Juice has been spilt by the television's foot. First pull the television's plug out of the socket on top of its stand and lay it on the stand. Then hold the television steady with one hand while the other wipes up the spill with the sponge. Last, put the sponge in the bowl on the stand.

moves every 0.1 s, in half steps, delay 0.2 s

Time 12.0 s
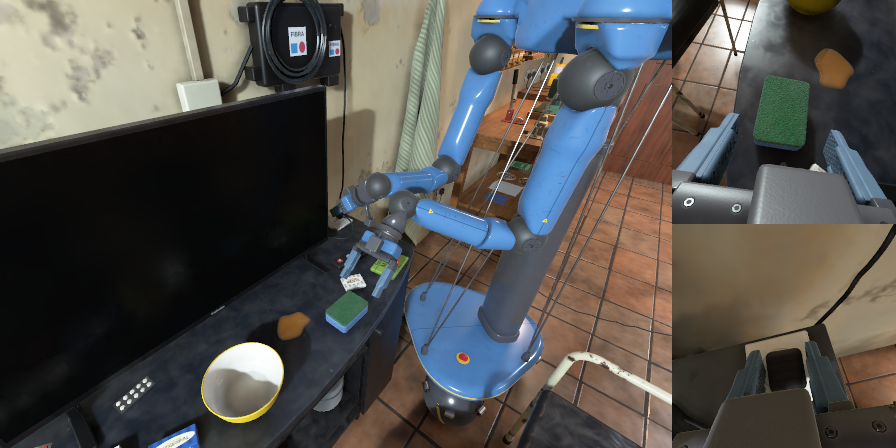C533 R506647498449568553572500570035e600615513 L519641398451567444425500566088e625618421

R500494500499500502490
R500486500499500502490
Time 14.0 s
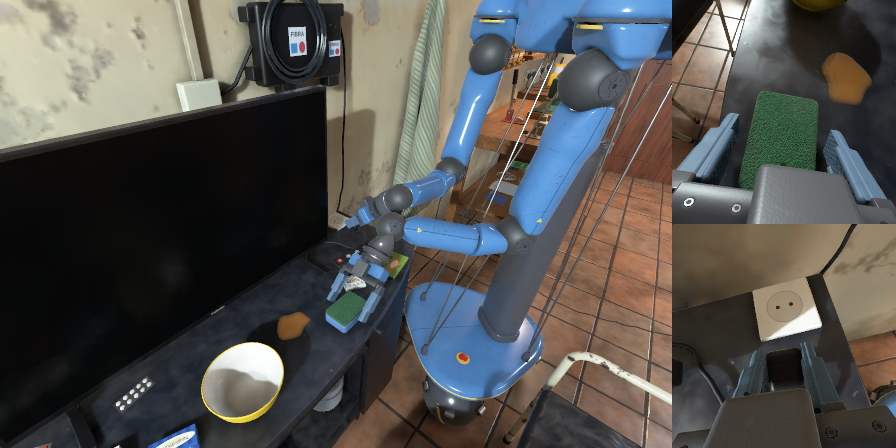C533 R519649479449568553572500569035e602614507 L510653388451567444425500566088e619618421

R500500500
hold
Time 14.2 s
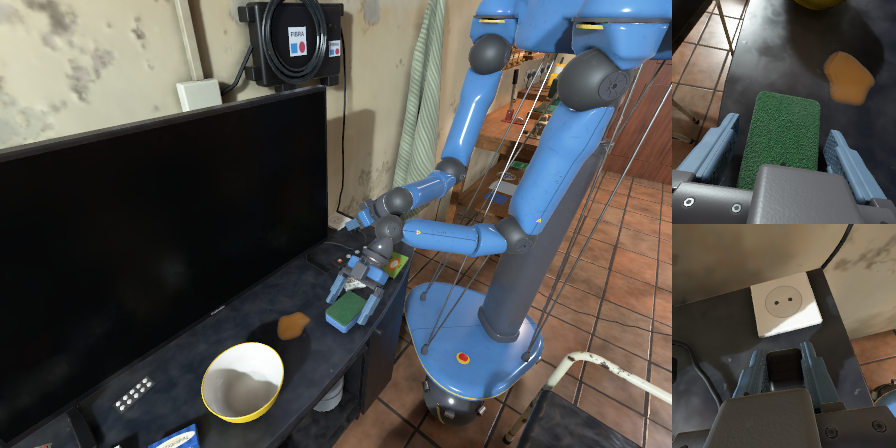C533 R518649479449568552572500570035e602614507 L510653388451567444425500566088e619618421

R502500501500500500540 L500498500500500500460
R502500501500500500540 L500498500500500500460
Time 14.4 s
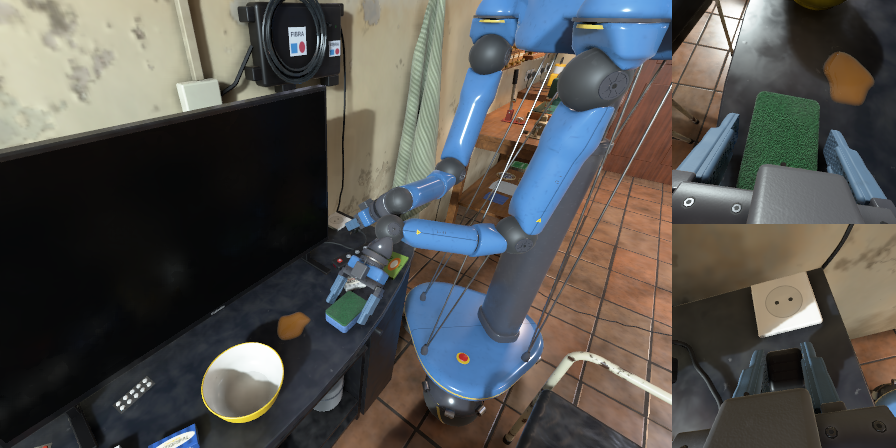C533 R518649479449568552572500570035e602614507 L510653388451567444425500566088e619618421

R500500500500500500540 L500500500500500500460
R500500500500500500540
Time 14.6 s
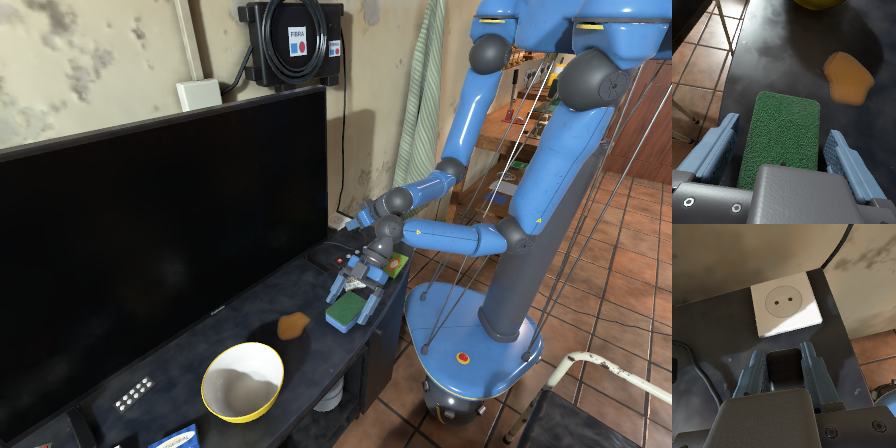C533 R519649479449568552572500569035e602614508 L510653388451567444425500566088e619618421

R500498500500500500531 L500500500500500500465
L500498500
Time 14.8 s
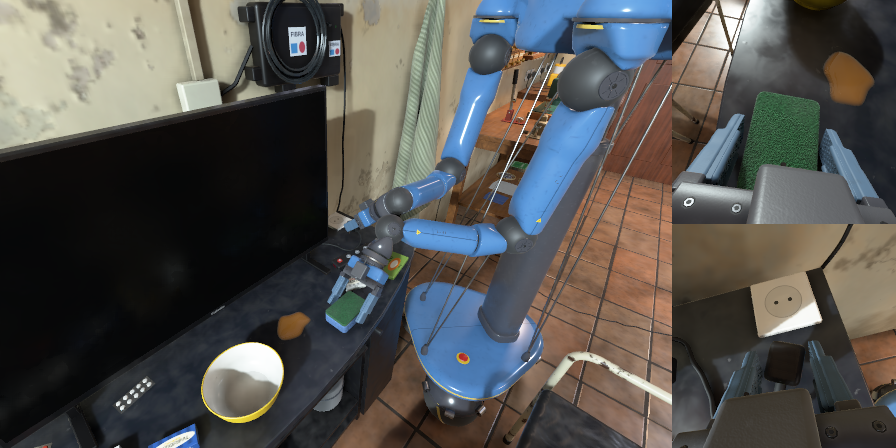C533 R519649479449568552572500569064e602614507 L510653388451567444425500566064e619618421

R500500500
hold
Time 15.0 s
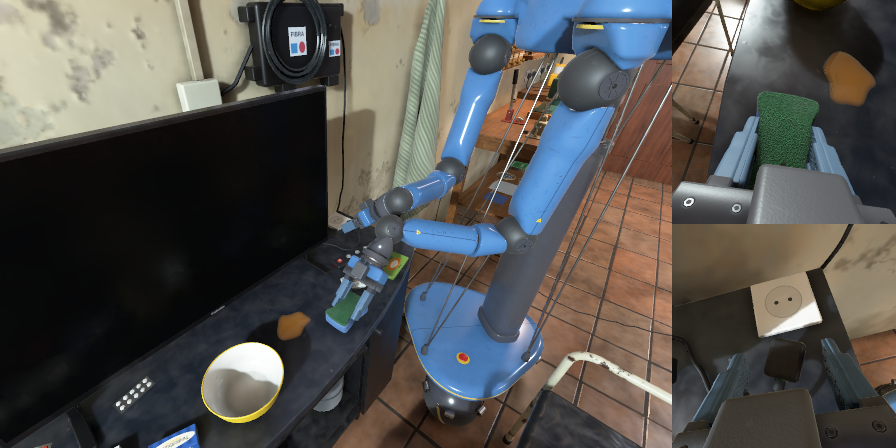C533 R519649479449568553572500569075e602614508 L510653388451567444425500566044e619618421

hold
hold
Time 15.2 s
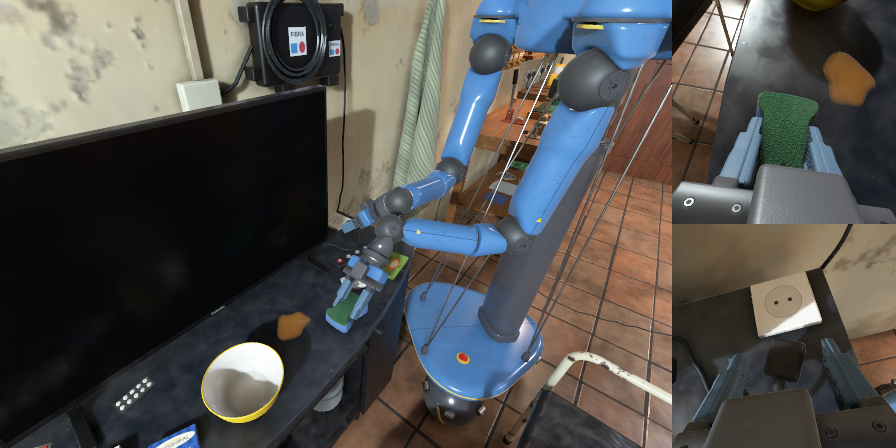C533 R519649479449568553572500569080e602614507 L510653388451567444425500566044e619618421

R500496500500498500500
R498480499500492500500 L500498500
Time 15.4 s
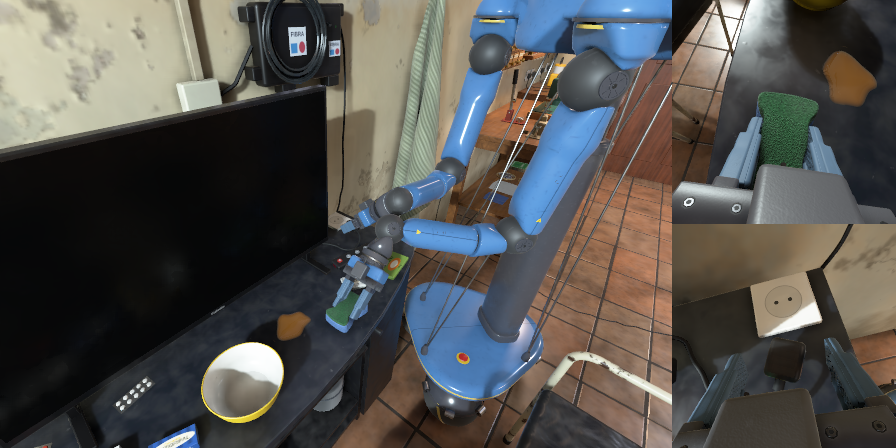C533 R519649479449568553572500569080e602614507 L510653388451567444425500566044e619618421

R496460499500482500500 L500494500
R489436498500464500500 L500490500
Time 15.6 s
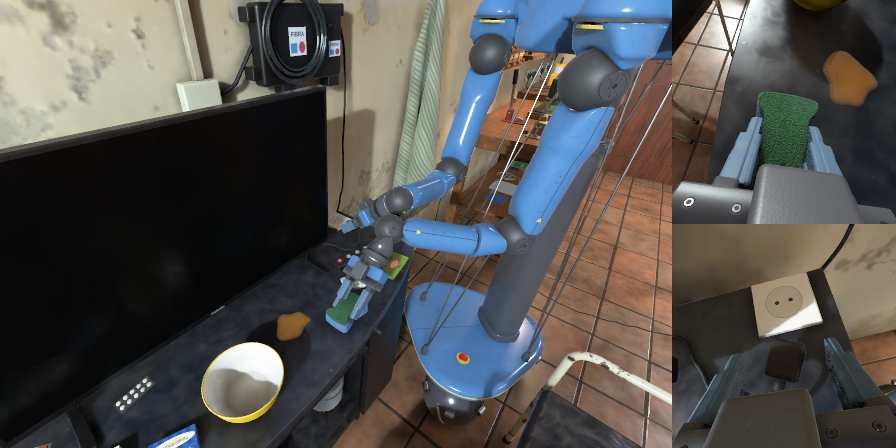C533 R518646479447568550569500573080e603614508 L510653388451567444425500566044e619618421

R485420497499448502500 L500488500
R483420493497438501500 L500484500
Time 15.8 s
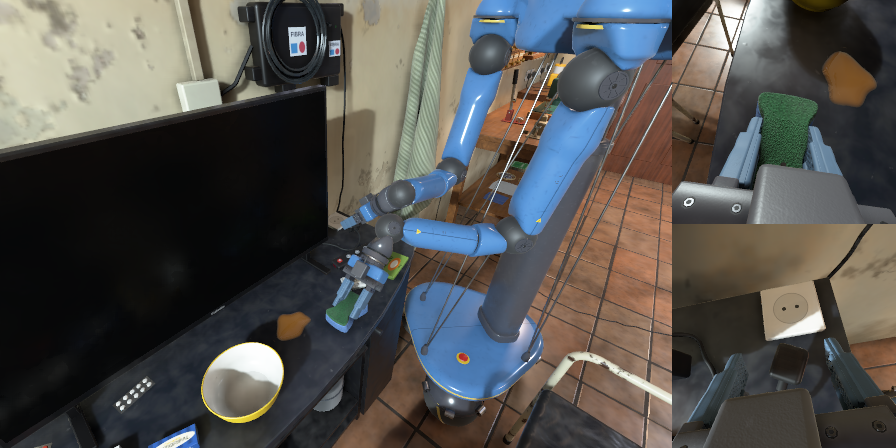C533 R517641479442568544560500580080e605615511 L510652388451567444425500566044e619618421

R481428490499434502500 L498480499500500500497
R479436488499434504500 L495480497500500500496
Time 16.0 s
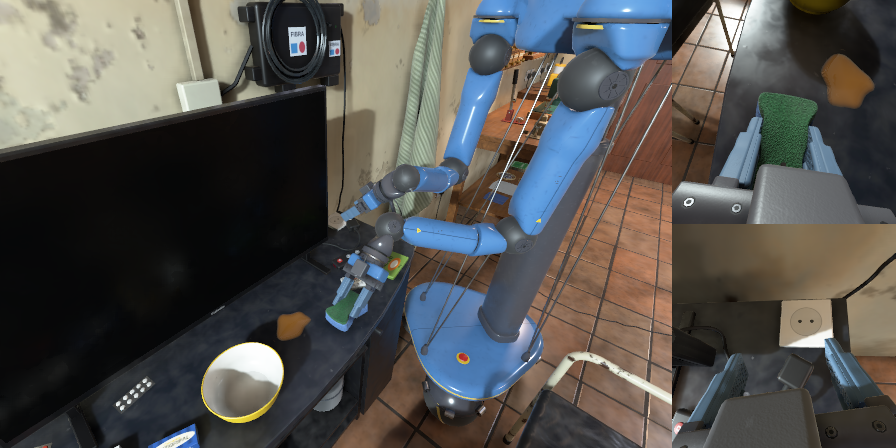C533 R515632478433569528540501592080e608617515 L510650388451567444425500566044e618618421

R478440486498434506500 L492480494500500500490
R479442484498434506500 L490484493
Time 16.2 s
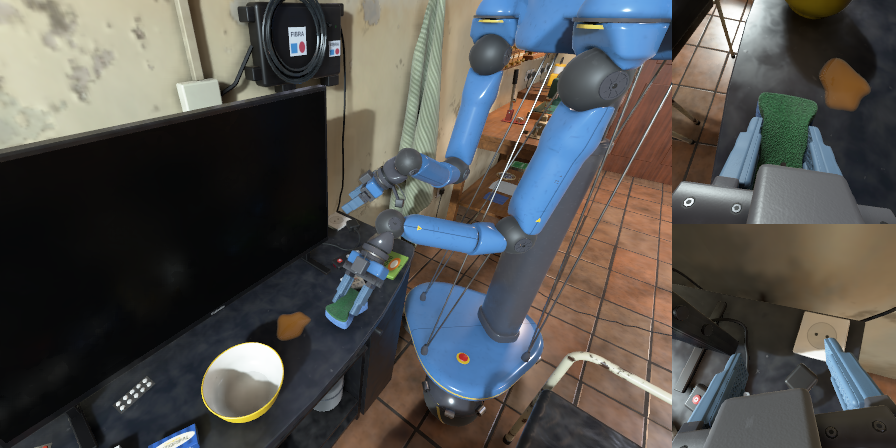C533 R513623477426568505509502600080e611617519 L509648387451567444425500566043e618618421

R479442481498434506500 L488486492
R480446480498438506500 L488490492500500500509
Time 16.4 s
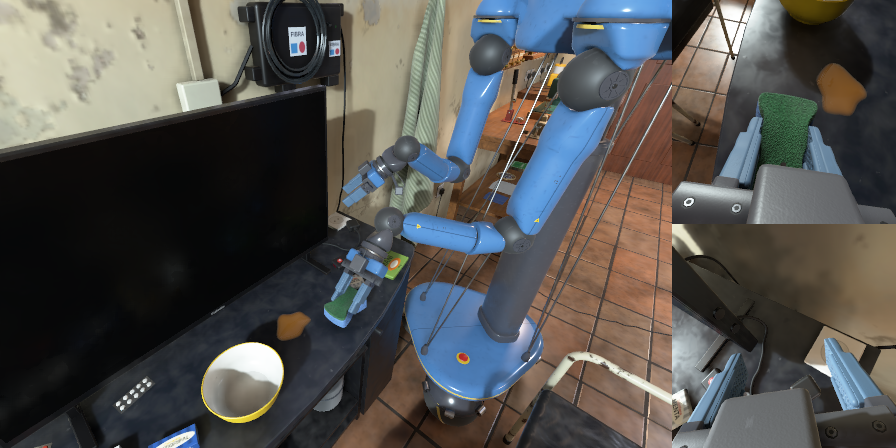C533 R511618475426566491490503599080e612618521 L508646387451567444425500566034e616618421

R487466487499462504500
hold
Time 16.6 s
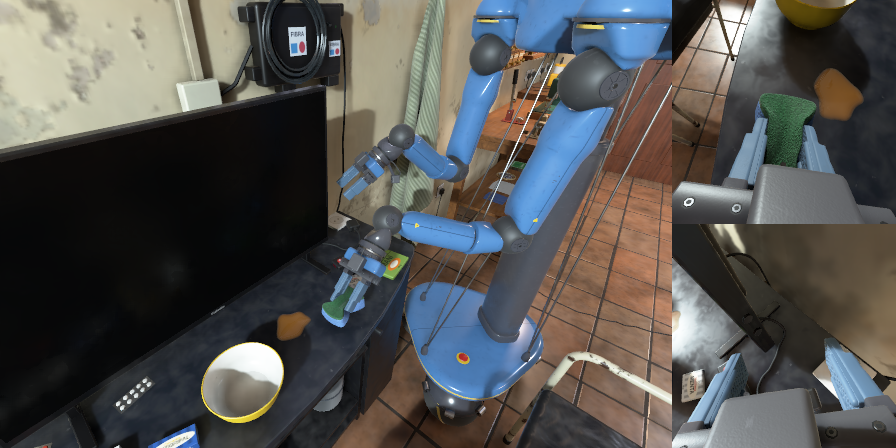C533 R508611473429564470464503593080e609617522 L507645386451567444425500566034e615618420

hold
R502498501500500500500
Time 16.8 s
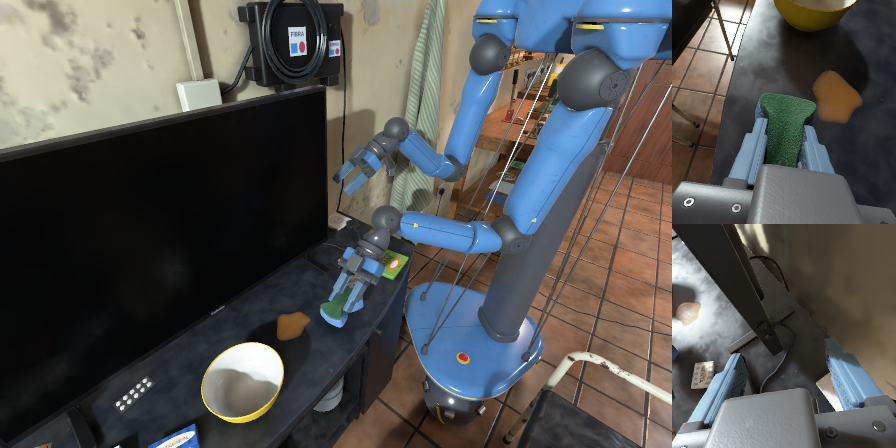C533 R508611473430564469462503592080e608617522 L507645386451567444425500566044e615618420

R500498500500498500500 L500498500500500500497
R496490495499488502500 L498498499
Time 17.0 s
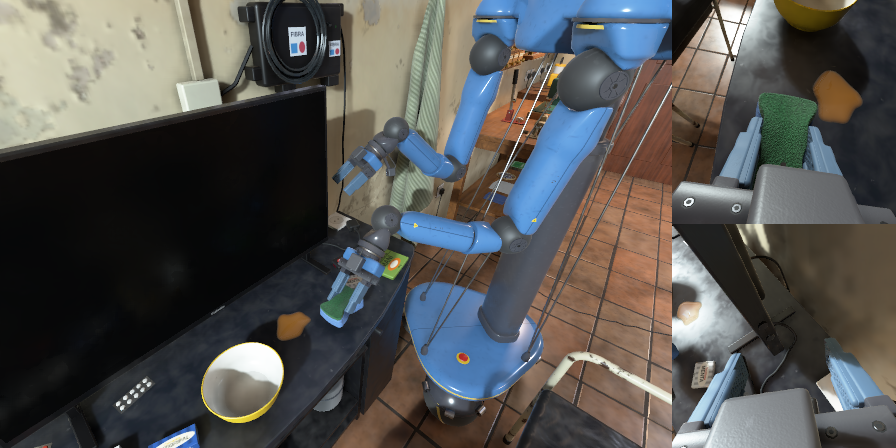C533 R508610472430564469461503592080e608617522 L507645386451567444425500566044e615618420

R489478488499474504500 L498498496500500500496
R475460476499458509500 L496498495500500500509
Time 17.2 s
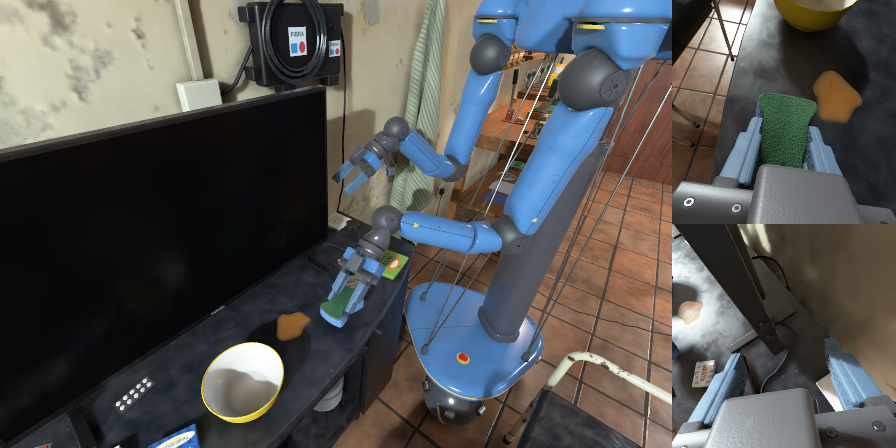C533 R508610472431563466458503591080e608617522 L507645386451567444425500566044e615618420

R464448464498446511500 L495498497
R465458462496454509500
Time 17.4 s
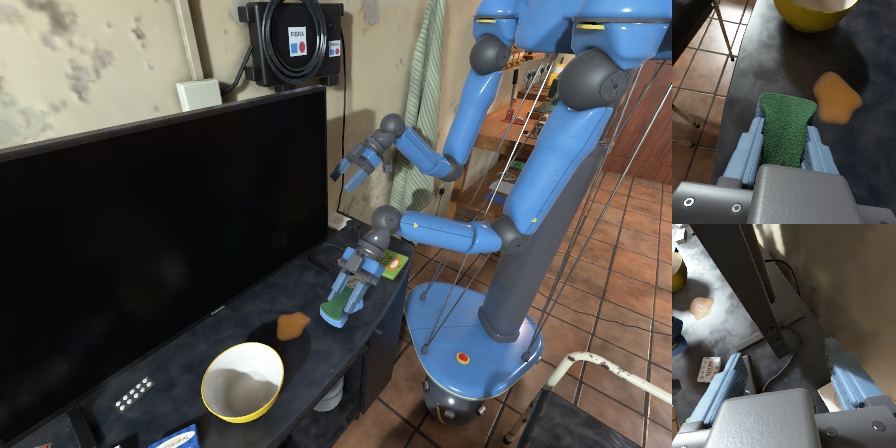C533 R505606470435561455444502583080e603616521 L506645385451567444425500566040e614617420

R471478468497470505500
R486492481499484502500
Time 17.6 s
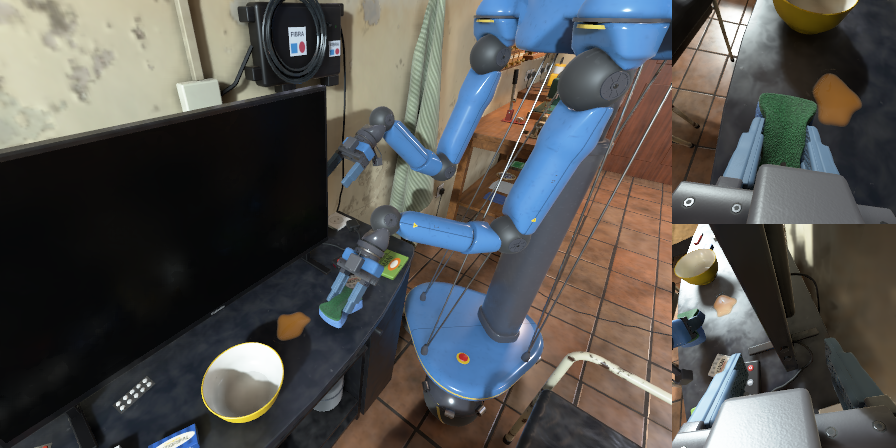C533 R500600464443558441428500569080e596614520 L506645385451567444425500566043e614617420

R497496493
hold
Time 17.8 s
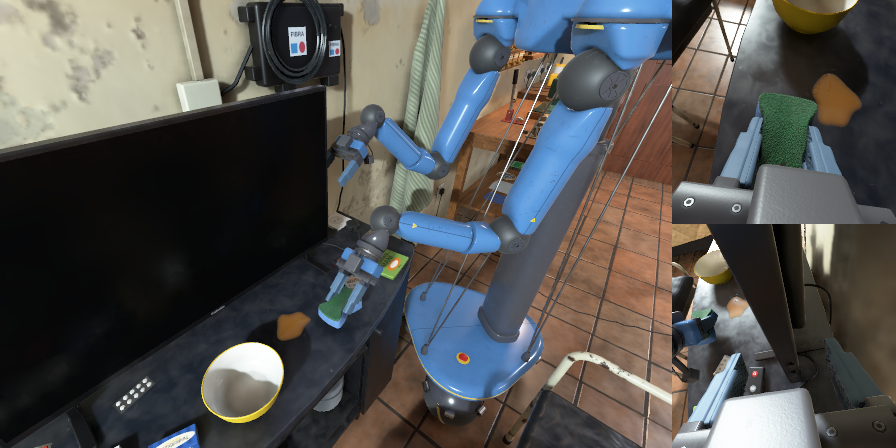C533 R499600463446558439425500566080e592613519 L506645385451567444425500566043e614617420

hold
hold
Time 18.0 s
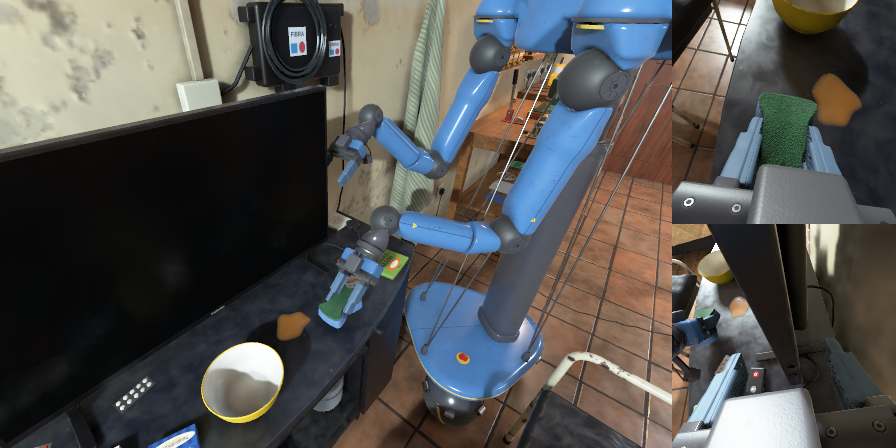C533 R499600463446558439425500566080e592613519 L506645385451567444425500566043e614617420

hold
R484500480500500500460 L491502492
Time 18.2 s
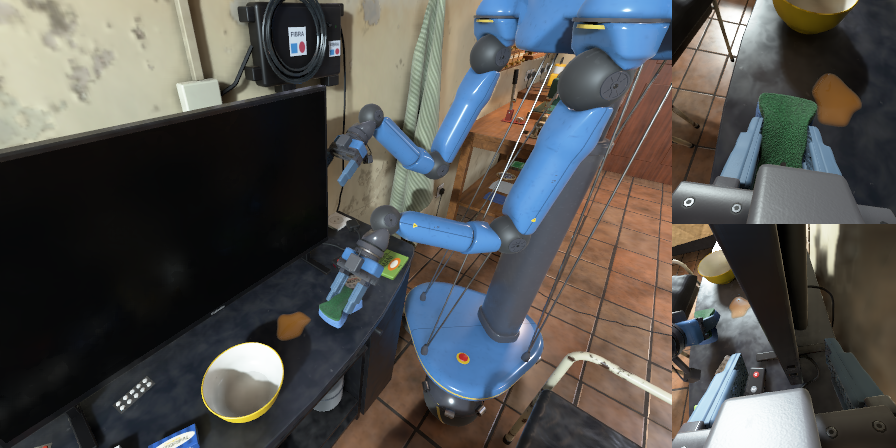C533 R499600463446558439425500566080e592613519 L506645385451567444425500566043e614617420

R468500462500500500460 L479504484
R466500461500500500460 L474504481
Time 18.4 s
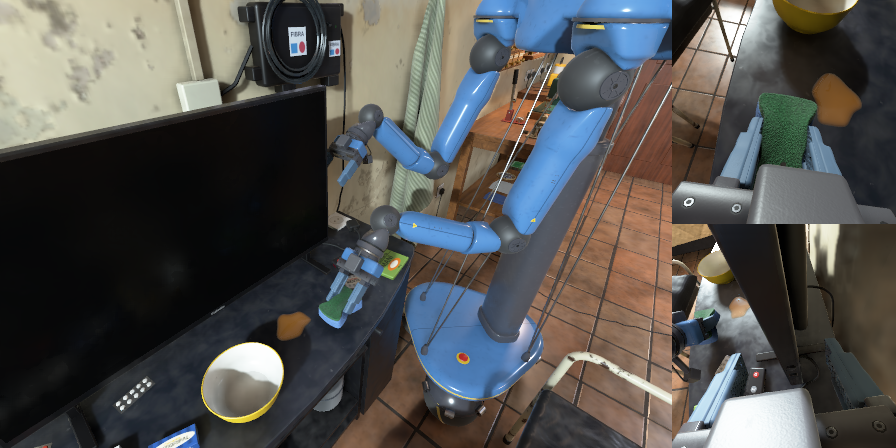C533 R498600461446557439425500566080e591613518 L505645384451567444425500566043e613617420

R472500470 L474506481
R485498483 L473504482
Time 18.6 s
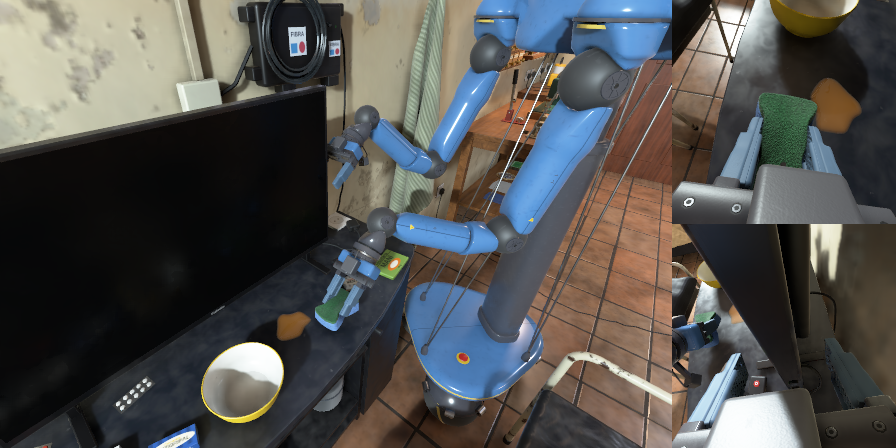C533 R494600457446558439425500566080e587611516 L502646382451567444425500566043e610617420

R498498496500500500465 L475504483
L476504482
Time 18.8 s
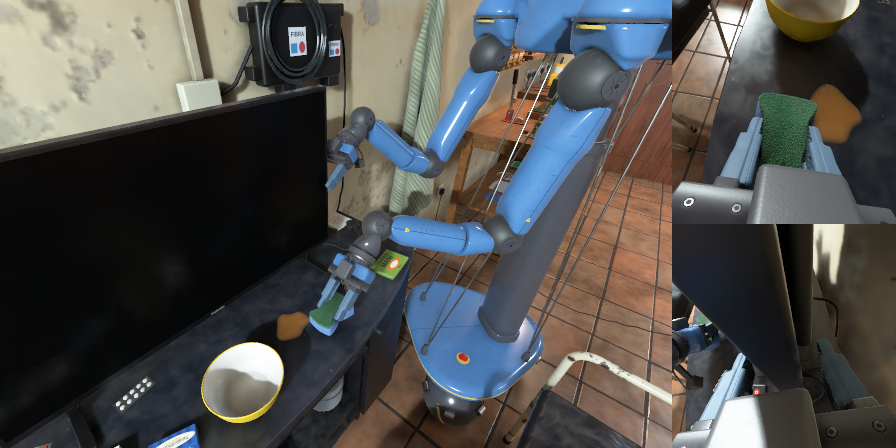C533 R492600454446558439425500566051e586610515 L499646380451567444425500566043e607616419

L474506481
L474510481
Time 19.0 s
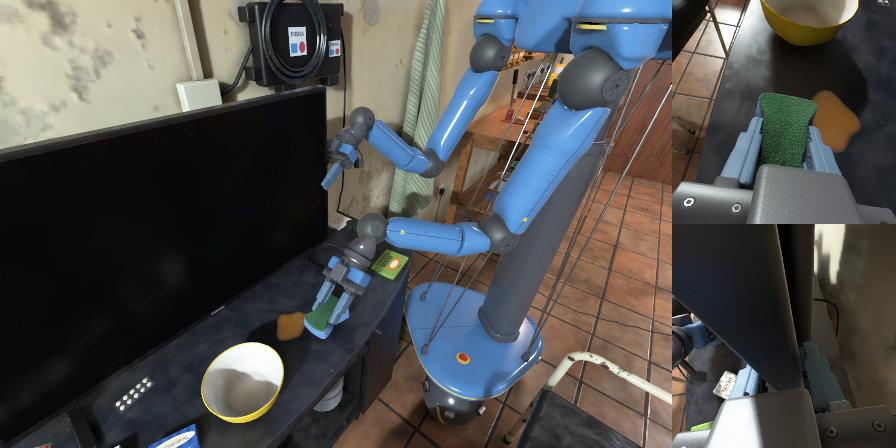C533 R492600455446558439425500566040e586610515 L497647378451567444425500566043e605615418

L476512482
R500500500500500500497 L481516485
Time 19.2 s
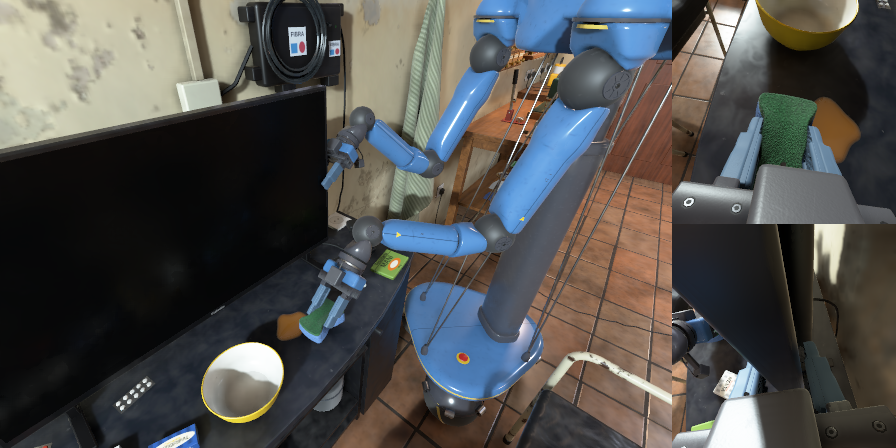C533 R492600455446558439425500566032e586610515 L494648376451567444425500566043e602615418

L481520490
L476522501
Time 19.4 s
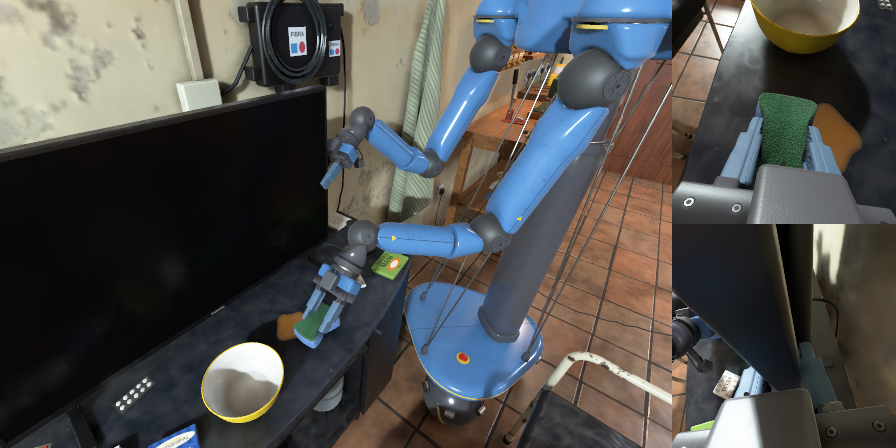C533 R492600455446558439425500566032e586610515 L491650374451567444425500566043e599614417

L467518514
L460510528
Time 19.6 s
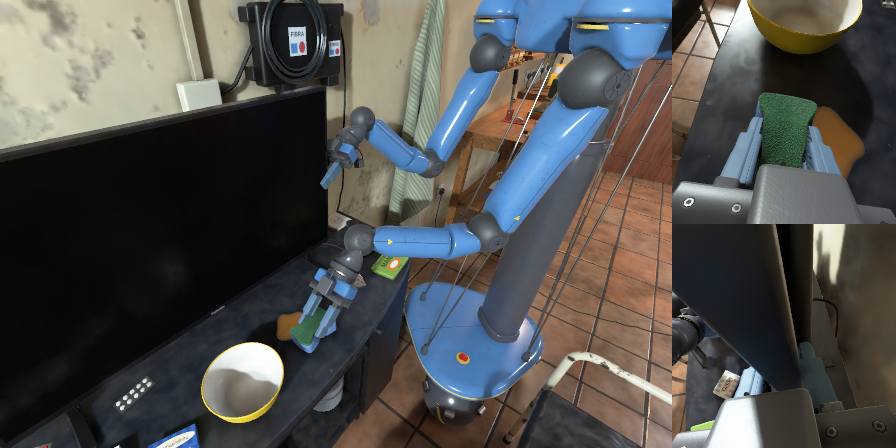C533 R492600455446558439425500566033e586610515 L488653374451567444425500566043e597613417

L456504538
R501500498 L453504541
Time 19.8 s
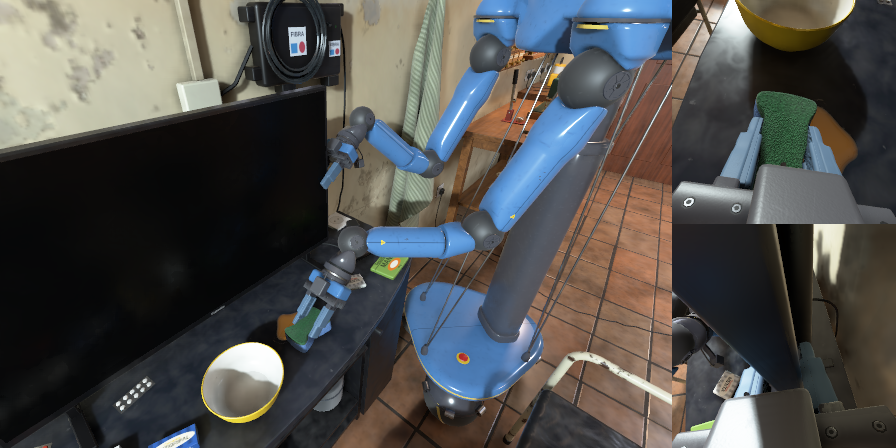C533 R492600455446558439425500566033e586610515 L484653376451567444425500566043e593611417

L454502537
L454502522
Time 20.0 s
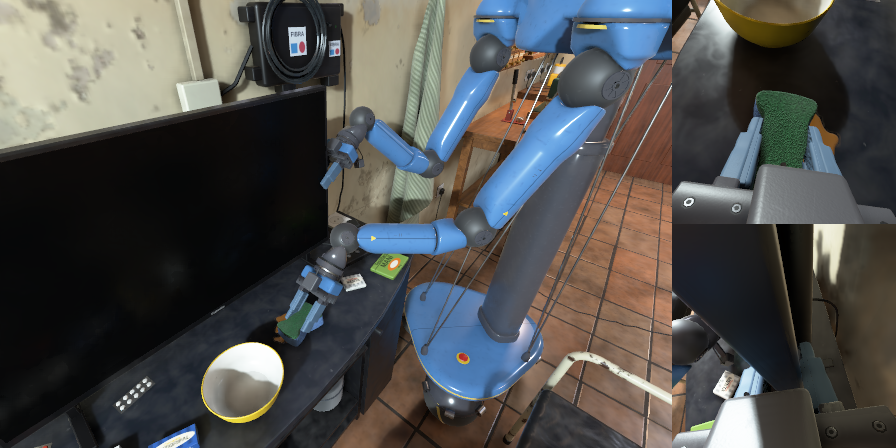C533 R492600455446558439425500566033e586610515 L479654381451567444425500566043e588609418

L458502501
L487500477
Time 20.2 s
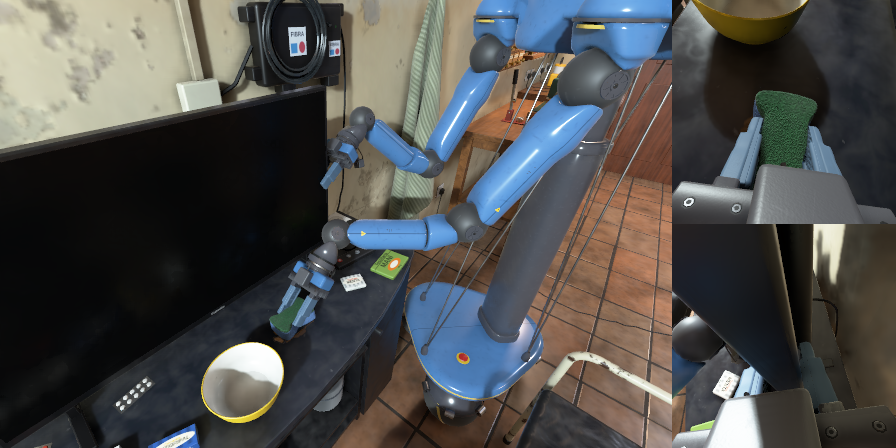C533 R492600455446558439425500566033e586610515 L474654384451567444425501566043e582606419

L519500460
R500500500 L537502455
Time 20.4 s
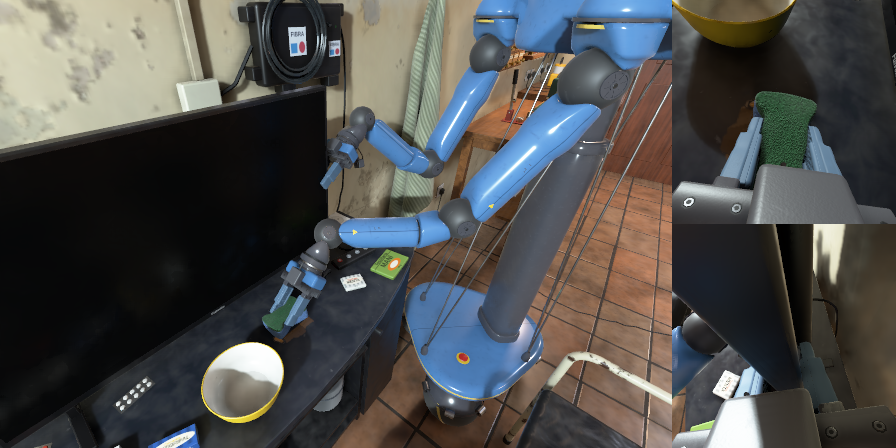C533 R492600455446558439425500566033e586610515 L472654381451567444425500566043e580605418

L546500456
L542482463500500500500
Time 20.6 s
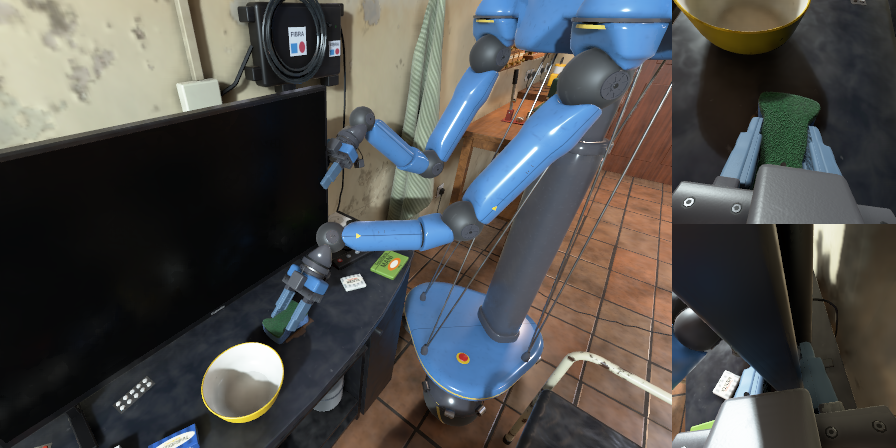C533 R492600455446558439425500566033e586610515 L477654376451567444425500566043e584607417

L533462472
L522434478
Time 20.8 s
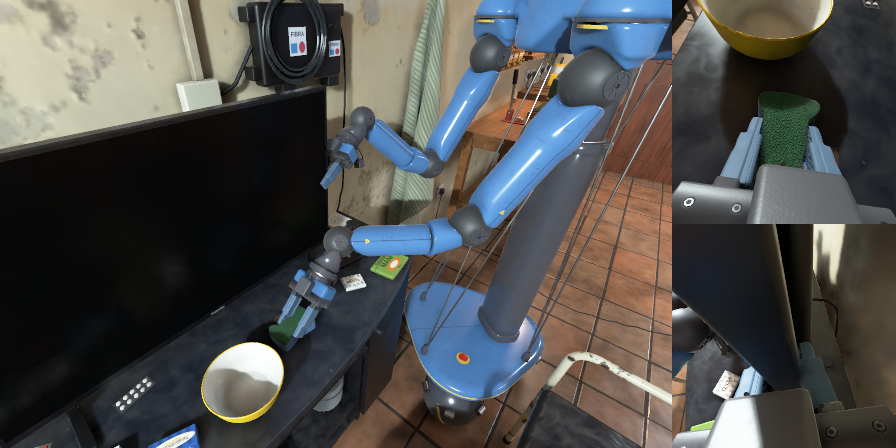C533 R492600455446558439425500566033e586610515 L480652373451567445425500566043e588609416

L517418485
L512426489
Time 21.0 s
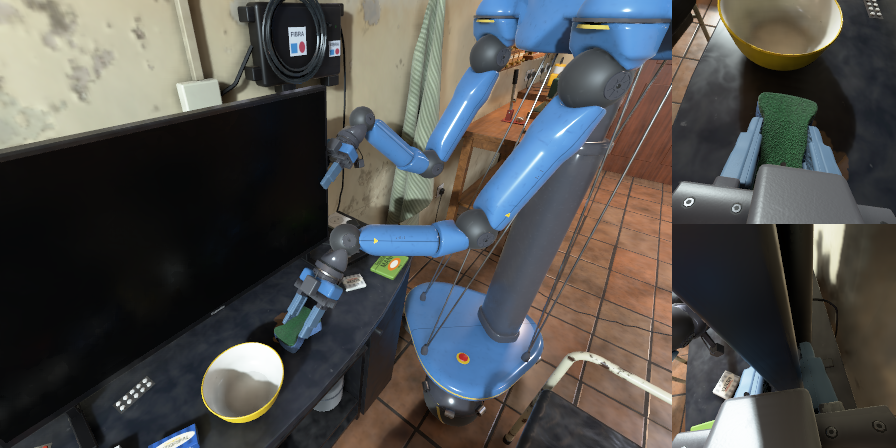C533 R492600455446558439425500566033e586610515 L483645371451567445425500566043e591610415

L508448491
L503472495
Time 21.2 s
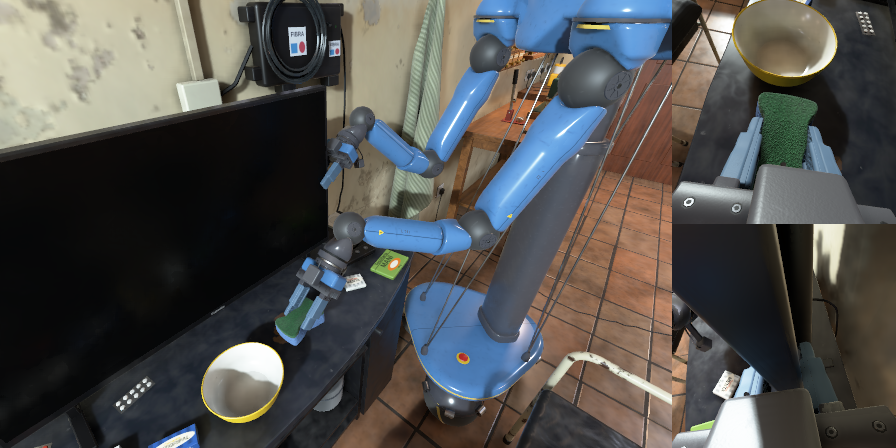C533 R492600455446558439425500566033e586610515 L484636369451567445425500566043e591610415

hold
hold
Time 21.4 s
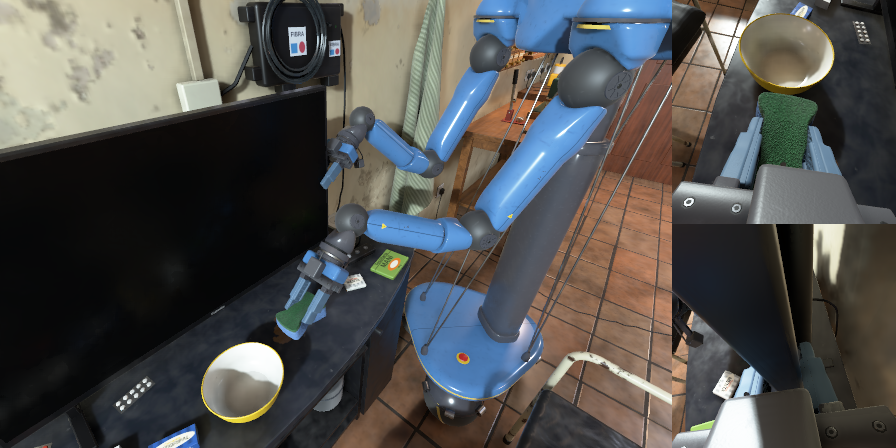C533 R492600455446558439425500566033e586610515 L485633369451567445425500566043e591610415

L490498486500502500500
L477498470500504500500
